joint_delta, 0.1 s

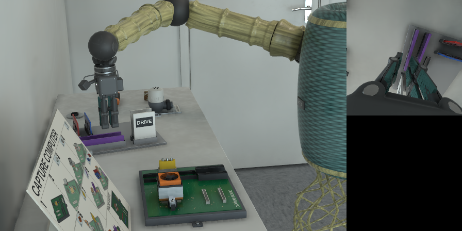R joints 107 31 76 94 -76 -84 51, 784 -59 101, 0 0 -100, 17 -99 0, 21. Torso joints 521. Camera 767 1522 626, -11 -94 -31, -99 12 -3

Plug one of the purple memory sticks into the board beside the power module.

R490517494475490502447500
